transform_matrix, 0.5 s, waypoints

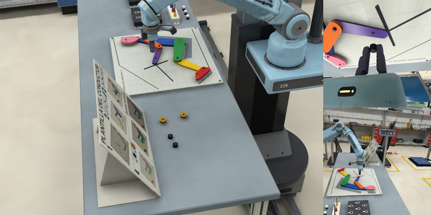R -113 -525 75, 0 -1 -100, 100 5 0, 17. Base. Camera 1469 -710 1061, -76 10 -64, 17 98 -5
matrix: -0.048 0.999 0.002 -0.113 0.999 0.048 -0.006 -0.525 -0.006 0.002 -1.000 0.075; gripper: 0.017
base: 0.000 0.000 0.000

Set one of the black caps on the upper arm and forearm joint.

matrix: 0.256 0.967 -0.004 -0.190 0.967 -0.256 0.004 -0.487 0.002 -0.005 -1.000 0.065; gripper: 0.000
base: 0.001 0.000 0.000
